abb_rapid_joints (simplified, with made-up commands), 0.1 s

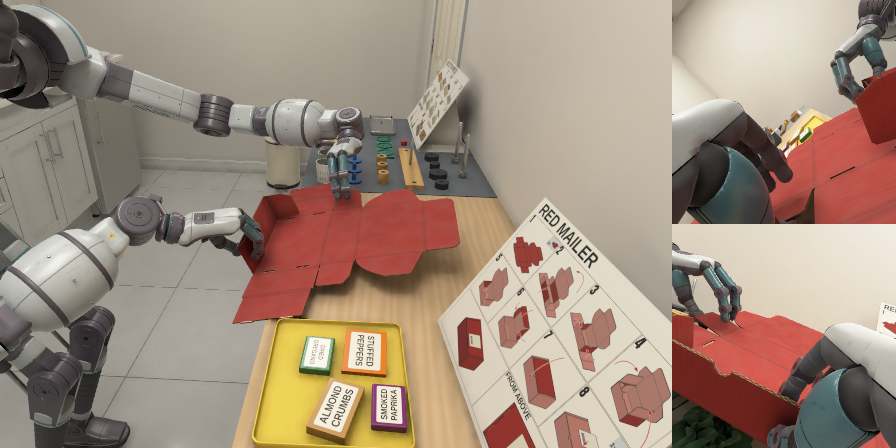R joints 40 45 -39 133 -2 -53 65, 630 -82 890, 47 35 -81, 86 5 51, 3, tips 22 45 152, 30 73 152, 5 64 154. L joints 82 37 -49 68 128 -72 -91, 830 134 936, 14 -59 -80, 16 81 -57, 42, tips 22 -27 153, 30 -89 155, 5 -89 155. Torso joints 440. Base. Camera 847 -1011 1460, -3 88 -47, 100 4 3
T_ROB_R: MoveAbsJ [40.0,44.7,-38.5,133.3,-1.9,-52.7,65.0], v10, fine, tool0;
T_ROB_R: g_MoveTo 3.0;
T_ROB_R: Set_thumb [22.0,44.9,152.4];
T_ROB_R: Set_index [30.0,72.7,152.4];
T_ROB_R: Set_middle [4.8,63.8,154.3];
T_ROB_L: MoveAbsJ [82.1,36.5,-48.8,67.7,127.8,-72.5,-91.2], v10, fine, tool0;
T_ROB_L: g_MoveTo 42.1;
T_ROB_L: Set_thumb [21.6,-26.6,153.4];
T_ROB_L: Set_index [29.6,-88.9,154.9];
T_ROB_L: Set_middle [5.5,-89.2,154.6];
Set_torso [440.3];
Set_base [0.0,0.0,0.0];

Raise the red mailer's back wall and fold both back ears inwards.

T_ROB_R: MoveAbsJ [40.0,44.6,-38.5,133.3,-2.0,-52.8,65.0], v10, fine, tool0;
T_ROB_R: g_MoveTo 0.0;
T_ROB_R: Set_thumb [21.0,51.9,150.4];
T_ROB_R: Set_index [29.0,72.7,152.4];
T_ROB_R: Set_middle [6.8,54.8,149.3];
T_ROB_L: g_MoveTo 41.9;
T_ROB_L: Set_thumb [21.2,-27.2,153.3];
